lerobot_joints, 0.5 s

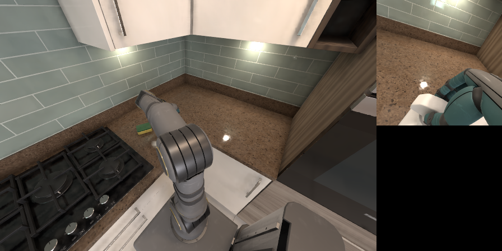R joints 16 -2 -6 109 133 -62 -58, 393 -268 206, 35 -22 -91, -47 -88 3, 17, tips 11 23 104, 16 53 105, 3 52 105. Torso joints 552. Base. Head -52 43. Camera -9 93 619, 45 -58 -68, -79 -62 0
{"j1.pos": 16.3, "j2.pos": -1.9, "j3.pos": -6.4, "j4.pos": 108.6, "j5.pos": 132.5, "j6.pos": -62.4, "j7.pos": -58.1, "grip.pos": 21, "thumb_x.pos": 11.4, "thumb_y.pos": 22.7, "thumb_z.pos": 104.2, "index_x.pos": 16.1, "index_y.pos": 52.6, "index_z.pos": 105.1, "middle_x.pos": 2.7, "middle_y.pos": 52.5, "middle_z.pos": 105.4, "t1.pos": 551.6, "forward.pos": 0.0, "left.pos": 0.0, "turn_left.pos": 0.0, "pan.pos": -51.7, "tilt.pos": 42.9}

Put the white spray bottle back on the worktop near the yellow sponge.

{"j1.pos": 16.3, "j2.pos": -1.8, "j3.pos": -6.4, "j4.pos": 108.7, "j5.pos": 132.5, "j6.pos": -62.3, "j7.pos": -58.0, "grip.pos": 32, "thumb_x.pos": 11.0, "thumb_y.pos": 17.5, "thumb_z.pos": 104.6, "index_x.pos": 14.2, "index_y.pos": 58.4, "index_z.pos": 105.4, "middle_x.pos": 2.6, "middle_y.pos": 58.2, "middle_z.pos": 105.5, "t1.pos": 551.5, "forward.pos": 0.0, "left.pos": 0.0, "turn_left.pos": 0.0, "pan.pos": -51.6, "tilt.pos": 42.9}
